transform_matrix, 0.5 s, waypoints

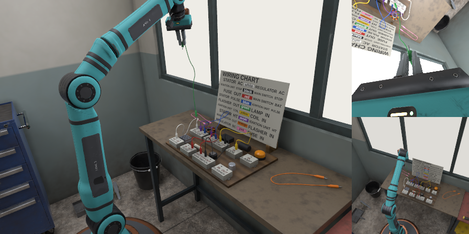R 586 -213 519, 38 7 -92, -17 99 0, 10. Base. Camera -547 -692 658, 83 40 -39, 40 -91 -10
matrix: -0.911 -0.170 0.376 0.586 -0.156 0.985 0.066 -0.213 -0.382 0.001 -0.924 0.519; gripper: 0.010
base: 0.000 0.000 0.000

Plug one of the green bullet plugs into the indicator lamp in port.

matrix: -0.911 -0.170 0.376 0.586 -0.157 0.985 0.066 -0.213 -0.382 0.001 -0.924 0.520; gripper: 0.000
